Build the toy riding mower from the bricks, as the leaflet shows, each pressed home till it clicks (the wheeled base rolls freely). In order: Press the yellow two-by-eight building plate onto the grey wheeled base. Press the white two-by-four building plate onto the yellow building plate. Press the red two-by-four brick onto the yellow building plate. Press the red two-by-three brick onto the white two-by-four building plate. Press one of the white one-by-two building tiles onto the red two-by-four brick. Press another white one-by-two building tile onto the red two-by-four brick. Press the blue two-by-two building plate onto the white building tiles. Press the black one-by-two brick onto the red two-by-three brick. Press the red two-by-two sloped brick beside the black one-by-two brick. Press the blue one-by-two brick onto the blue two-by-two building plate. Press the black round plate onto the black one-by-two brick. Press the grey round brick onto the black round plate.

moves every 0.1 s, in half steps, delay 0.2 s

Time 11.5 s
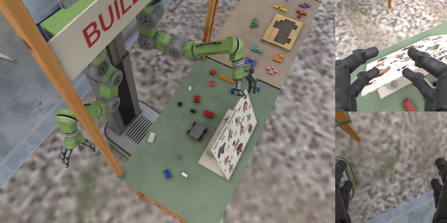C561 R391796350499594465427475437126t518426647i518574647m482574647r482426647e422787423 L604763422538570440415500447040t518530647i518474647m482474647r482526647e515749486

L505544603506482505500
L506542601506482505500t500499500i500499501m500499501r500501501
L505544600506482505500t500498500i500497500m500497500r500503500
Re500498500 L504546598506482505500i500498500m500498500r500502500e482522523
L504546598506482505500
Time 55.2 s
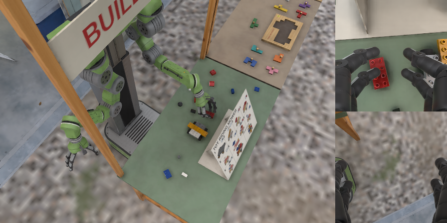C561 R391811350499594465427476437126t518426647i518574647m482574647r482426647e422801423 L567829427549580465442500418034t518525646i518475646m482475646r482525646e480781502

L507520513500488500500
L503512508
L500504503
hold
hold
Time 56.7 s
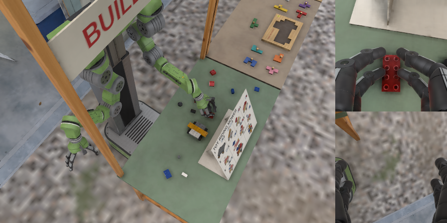C561 R391811350499594465427476437126t518426647i518574647m482574647r482426647e422801423 L570836432556579476460500408013t518514646i518485647m482484647r482518646e480783502

Lt500495500i500505500
Lt500495500i500505500r500500499
L500502500t500496500i500505500
L500504500t500499500i500503499m500504499r500497500
L498502501t500495497i500508496m500511496r500490497
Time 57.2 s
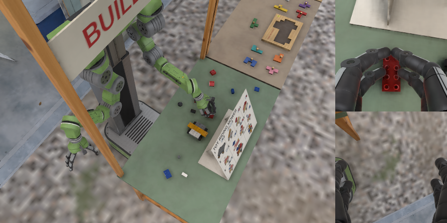C561 R391811350499594465427475437126t518426647i518574647m482574647r482426647e422801423 L570836432556579476460500408000t518506647i518492647m482484647r482518646e480783502

L498500501
L500498500t500498499i500504498m500507498r500494498
Lt500498499
L500496500
L501494502
L501488502
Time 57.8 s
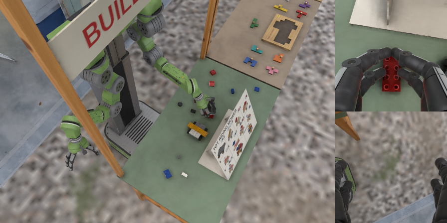C561 R391811350499594465427475437126t518426647i518574647m482574647r482426647e422801423 L570836432556579476460500408000t518506646i518493646m482484647r482518647e480783502

L500484500
L498480501
L498478501
L501480502
L501486502
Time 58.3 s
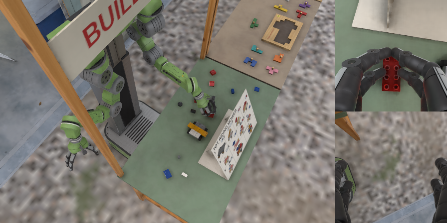C561 R391811350499594465427475437126t518426647i518574647m482574647r482426647e422801423 L570832432556579476460500408000t518506646i518493646m482484647r482518647e480782502

L498492501
L498496501t500498499i500503498
hold
hold
L498488497i500503499
L493474490500502500500
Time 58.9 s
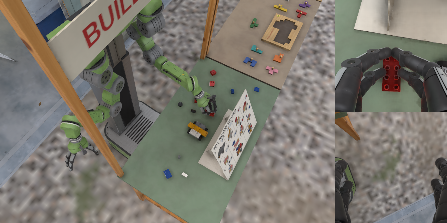C561 R391811350499594465427475437126t518426647i518574647m482574647r482426647e422801423 L570830432556579476460500408000t518506646i518493646m482484647r482518647e480781502

L481464474500506500500
L469462456499512498500
L455468437500518500500i500504498
L445476424500520500500
L449492428500518500500
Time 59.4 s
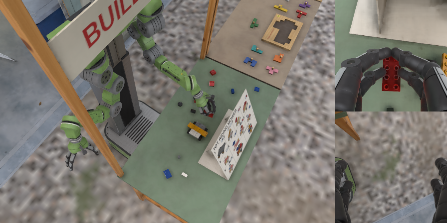C561 R391811350499594465427475437126t518426647i518574647m482574647r482426647e422801423 L566823426555579473456500410000t518506646i518493646m482484647r482518647e481780501

L458510444498516501500i500504499
L476520466498510501500
L487522485500506500500
L495514496
hold
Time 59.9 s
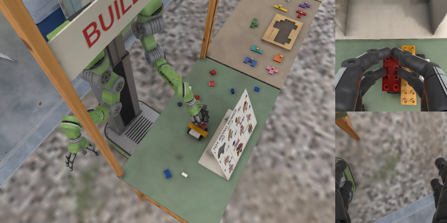C561 R391811350499594465427476437126t518426647i518574647m482574647r482426647e422801423 L555823410551579466444500417000t518506646i518493646m482485647r482518647e483780497

hold
hold
L503502500503498508500
L504506499505498511500
L503508498505498507500
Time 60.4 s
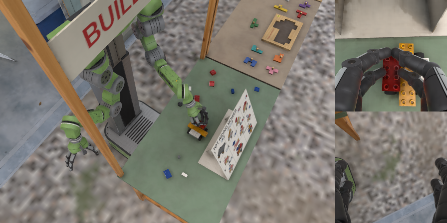C561 R391811350499594465427476437126t518426647i518574647m482574647r482426647e422801423 L554825409551579465443500418000t518506646i518493646m482485647r482518647e483780497

L500510500502500503500
L498508501
L500506503
hold
hold
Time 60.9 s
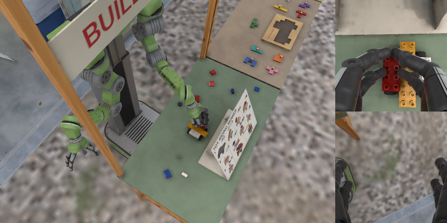C561 R391811350499594465427476437126t518426647i518574647m482574647r482426647e422801423 L555827409547583468444500417000t518506646i518493646m482485647r482518647e485780495

hold
hold
L498510501
L498518501
L500524503
L501528504
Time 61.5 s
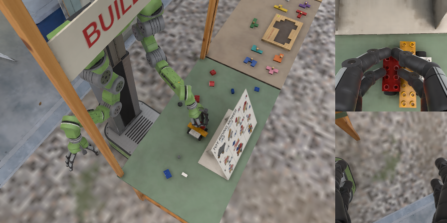C561 R391811350499594465427476437126t518426647i518574647m482574647r482426647e422801423 L555827409547582468444500417000t518506646i518493646m482485647r482519647e485780494

L501532504
L502538506
L502538506
L502542506
hold
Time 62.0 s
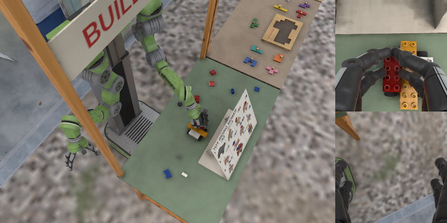C561 R391811350499594465426476437126t518426647i518574647m482574647r482426647e422801423 L554829408547582467443499418000t518506646i518493646m482485646r482520646e485781494

hold
hold
L501538509
L501522509
L500506507
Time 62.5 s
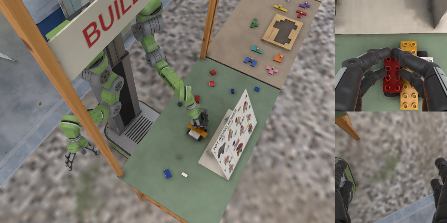C561 R390811350499594465426476437126t518426647i518574647m482574647r482426647e422801423 L554829408547582466443499418000t518506646i518493646m482486645r482520646e485781494

L501502504
hold
hold
L500504503i500503498
hold
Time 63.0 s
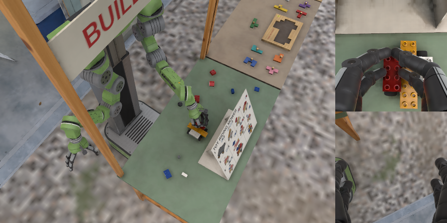C561 R391811350499594465427475437126t518426647i518574647m482574647r482426647e422801423 L555828409546583468443500418000t518506646i518493646m482485647r482519647e485780494

L500502503t500503500i500498500m500503499r500496499
L500500503t500511501i500490501m500497500r500500499
Lt500516501i500485501m500492500r500503500
Lt500513500i500486501m500492500r500504500
L500498503m500492500
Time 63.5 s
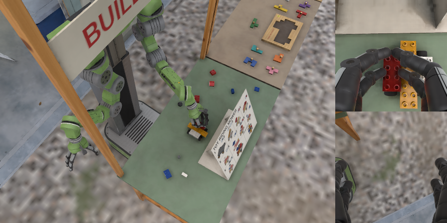C561 R391811350499594465427476437126t518426647i518574647m482574647r482426647e422801423 L555828409546583468444500417003t518510646i518491646m482485647r482519646e485780494

Li500496500m500494500
Lm500497500
Lm500501500
hold
L500494500
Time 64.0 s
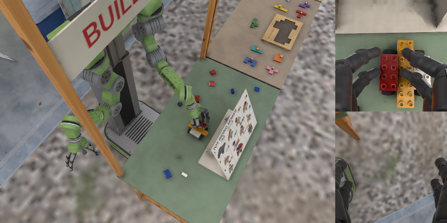C561 R391811350499594465427476437126t518426647i518574647m482574647r482426647e422801423 L555828409547583468443500417030t518523646i518477647m482475647r482523646e485780495

L500490500
L498484501
L500482503
L500486503
hold
L500498500
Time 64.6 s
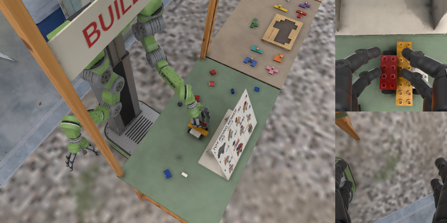C561 R391811350499594465427476437126t518426647i518574647m482574647r482426647e422801423 L554825409546583468443500417030t518523646i518477647m482477647r482523646e485779495

hold
hold
hold
L500490510500498500500t500506500i500494500m500494500r500506500
L499482523500496500500t500510500i500490500m500490500r500510500
L498482546500488500500
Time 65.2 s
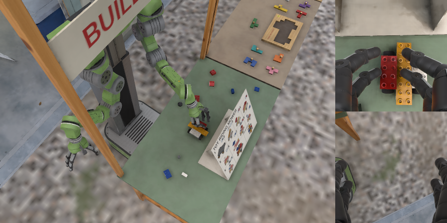C561 R391811350499594465427476437126t518426647i518574647m482574647r482426647e422801423 L555825409547583468444500417030t518523646i518477647m482477647r482523646e485779494

L497488568500482500500
L497496588500476500500
L497506603503472500500
L496512608503470500500
L496518608500470500500
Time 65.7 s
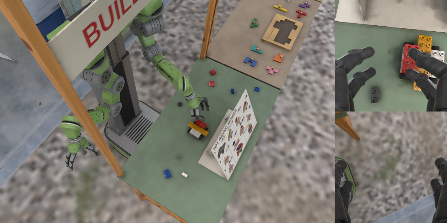C561 R391811350499594465427476437126t518426647i518574647m482574647r482426647e422801423 L554822426551583475456499410050t518533646i518467647m482467647r482533647e480778503

L498526607500470500500
L497532603503470500500
L496536587503474500500
L498536566502482499500
L500532542500488500500
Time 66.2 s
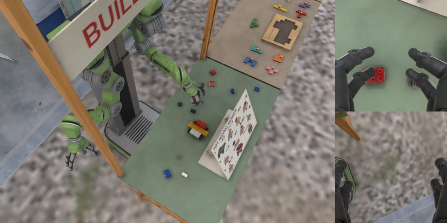C561 R391811350499594465426476437126t518426647i518574647m482574647r482426647e422801423 L553828454555583490482500402050t518533646i518467647m482467647r482533647e467776516

L501526522
L500514507
L500506503
hold
hold
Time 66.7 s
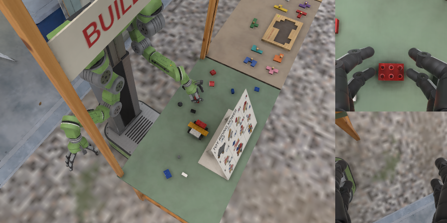C561 R391811350499594465427476437126t518426647i518574647m482574647r482426647e422801423 L553834462555583493489500401050t518533646i518467647m482467647r482533647e462779518

hold
hold
hold
L502500499
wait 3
L498510501t500495500i500506500m500506500r500495500e501508502
L498518501500498500500t500489500i500512500m500511500r500489500e501514502
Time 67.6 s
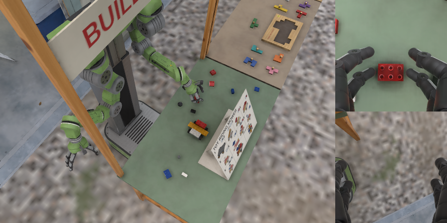C561 R391811350499594465427476437126t518426647i518574647m482574647r482426647e422801423 L553834461555583493489500401050t518533646i518467647m482467647r482533647e462779518

Lt500488500i500513500m500512500r500488500e501514502
Li500508500m500508500r500492500
Lt500496499i500507498m500508498r500493498
Lt500493497i500512495m500515495r500486495
Lt500489496i500518493m500522492r500479492
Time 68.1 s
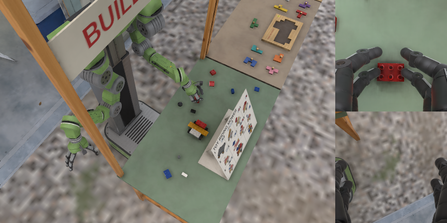C561 R391811350499594465426475437126t518426647i518574647m482574647r482426647e422801423 L553836461556583494490500401025t518520646i518479647m482475647r482524647e463781518

Lt500490496i500515494m500523492r500478492
Li500508497
Lt500499499
Li500501500
hold
Re500498500 Lt500499500e500510500
L498504501
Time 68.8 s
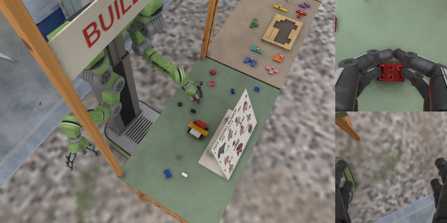C561 R391811350499594465427476437126t518426647i518574647m482574647r482426647e422801423 L553836462556583494490500401000t518510642i518496640m482476647r482525647e463781518

hold
L500500500
hold
L500498500
L501496502
L501494502
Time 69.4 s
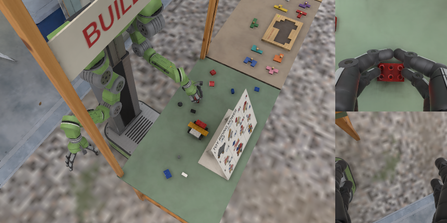C561 R391811350499594465427476437126t518426647i518574647m482574647r482426647e422801423 L553836462555583494490500401000t518510642i518496641m482476647r482525647e463782518

L500490500
L500486500
L500482500
L500478500
L498480501
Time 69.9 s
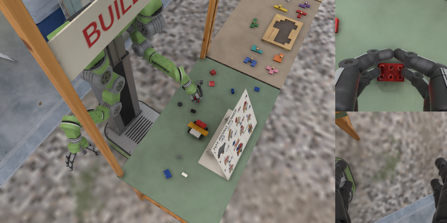C561 R391811350499594465427476437126t518426647i518574647m482574647r482426647e422801423 L553834462555583494490500401000t518510642i518496641m482476647r482525647e463782518

L500486503
L501492502
hold
hold
L500500500
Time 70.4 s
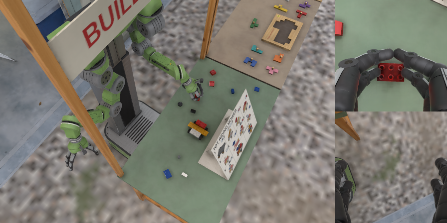C561 R391811350499594465427475437126t518426647i518574647m482574647r482426647e422801423 L553830462555583494490500401000t518510642i518496641m482476647r482525647e462781518

L500498500
L499488496e504504499
L499474488500502500500e509510496
L498464470500508500500e522520489
L496460446500512500500
L493464421500518500500
L493470404500522500500
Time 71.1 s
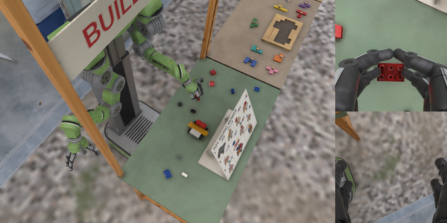C561 R391811350499594465426475437126t518426647i518574647m482574647r482426647e422801423 L553825458555583493487500401000t518510642i518496641m482476647r482525647e465783518

L491480395501526502500
L490486394500526500500
L489492392498526501500
L490496394498526501500
L490502394498526501500
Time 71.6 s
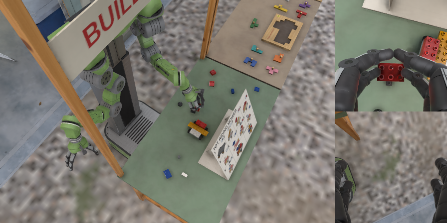C561 R391811350499594465427475437126t518426647i518574647m482574647r482426647e422801423 L551818433553583483468501405000t518510642i518496641m482476647r482525647e477785507

L490510397498526501500
L490516411498522501500
L493520431497518500500
L495522459
L498520480497506500500
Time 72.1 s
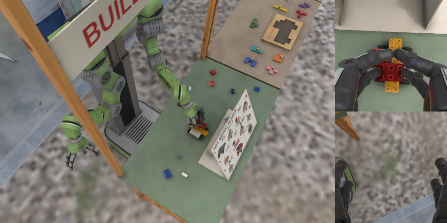C561 R391811350499594465427475437126t518426647i518574647m482574647r482426647e422801423 L548820405547583472448501415000t518510642i518496641m482476647r482525647e486785490

L498514494
hold
hold
hold
hold
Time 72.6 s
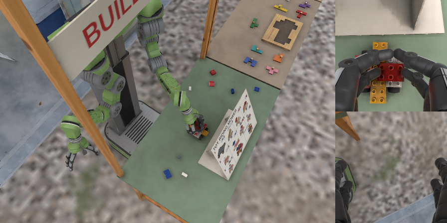C561 R391811350499594465427476437126t518426647i518574647m482574647r482426647e422801423 L547824398546583468443500418000t518510642i518496641m482476647r482525647e487786487

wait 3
L502500503505498507500
L502502503507498510500
L503502500505498507500
L500506500
L500506503
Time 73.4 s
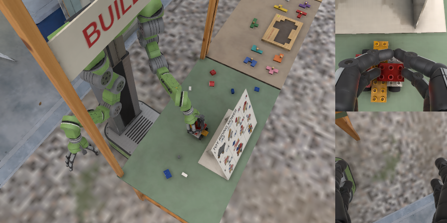C561 R391811350499594465427476437126t518426647i518574647m482574647r482426647e422801423 L547824398543585471444500417000t518510642i518496641m482476647r482525647e488785485

L500506503
hold
hold
hold
L500498503
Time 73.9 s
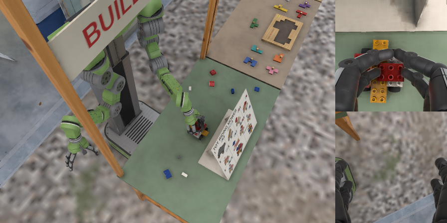C561 R391811350499594465427476437126t518426647i518574647m482574647r482426647e422801423 L547826398543586472444500417000t518510642i518496641m482476647r482525647e488785485

L500492503
L501490502
L500492500
hold
hold
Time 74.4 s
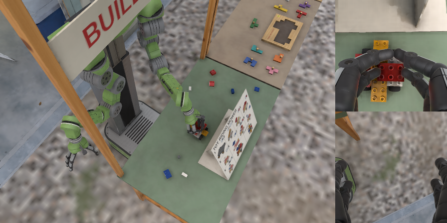C561 R391811350499594465427476437126t518426647i518574647m482574647r482426647e422801423 L548825398542586472444500417000t518510642i518496641m482476647r482525647e489785485

L498502501
L498506501
L500508503
L501506502
hold
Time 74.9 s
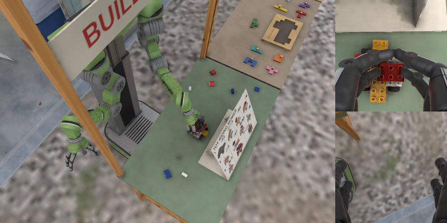C561 R391811350499594465427476437126t518426647i518574647m482574647r482426647e422801423 L547825398543586472444500417000t518510642i518496641m482476647r482525647e489785485

L500502503
hold
hold
hold
L500512503
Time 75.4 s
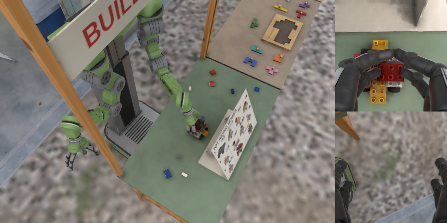C561 R391811350499594465427476437126t518426647i518574647m482574647r482426647e422801423 L547826398543586472444500417000t518510642i518496641m482476647r482525647e489785485

L500522503
L500528503501500502500
L498532504
L501536504m500522492
L501542504
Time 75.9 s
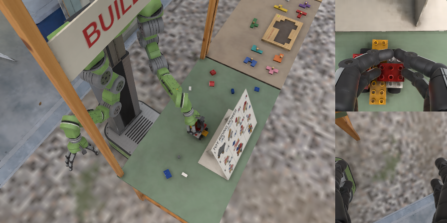C561 R391811350499594465426476437126t518426647i518574647m482574647r482426647e422801423 L547827398543586471444500417000t518510642i518496641m482476647r482525647e489785485

hold
hold
hold
L501538509
L501522509
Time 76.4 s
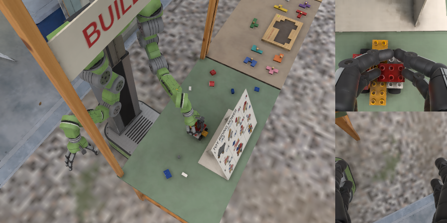C561 R390811350499594465426476437126t518426647i518574647m482574647r482426647e422801423 L547827397543586470444499417000t518510642i518496641m482476646r482526646e489785484

L500508507
L499504506
hold
hold
L498502504
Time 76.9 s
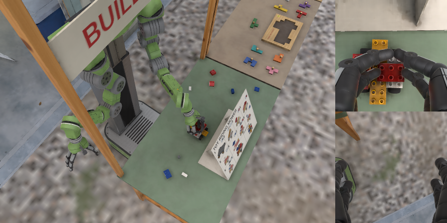C561 R391811349499594465427476437126t518426647i518574647m482574647r482426647e422801423 L548827398542586472444500417000t518510642i518496641m482476646r482525646e489785485

L500500503t500505501i500494502m500515495r500485495
L500500503t500516504i500480505m500501499r500498499
Lt500522504i500472506m500492500r500508500
Lt500518503i500476504m500490500r500510500
Lm500489501r500511501
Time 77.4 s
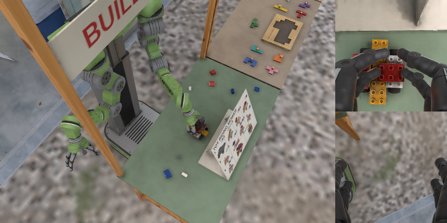C561 R391811350499594465427476437126t518426647i518574647m482574647r482426647e422801423 L547827398542586472444500417019t518520645i518485644m482475646r482525646e489785485

Lm500495500r500505500
Lr500501500
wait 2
L500494503
L500488503
L500482503
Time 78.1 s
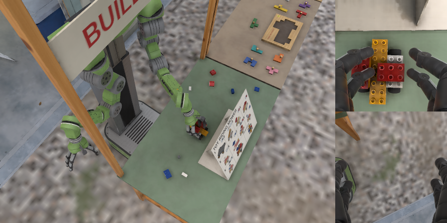C561 R391811350499594465427476437126t518426647i518574647m482574647r482426647e422801423 L547827398542586472444500417051t518534647i518466647m482466646r482534646e489785485

L500482503
L498486501
L500494500
hold
hold
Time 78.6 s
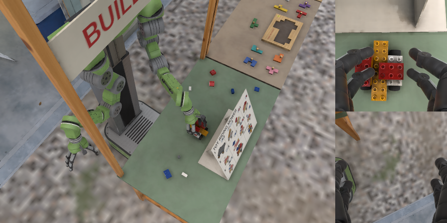C561 R391811350499594465427476437126t518426647i518574647m482574647r482426647e422801423 L547824398542586472444500417051t518534647i518466647m482466646r482534646e489784485

L500488497t500497500i500503500m500503500r500497500
L499476488499500498500t500491500i500508500m500508500r500492500
L500474466497500495500t500488500i500512500m500512500r500488500
L501480443495498493500t500488500i500512500m500512500r500488500
L502492420493498490500t500495500i500510500m500511500r500489500
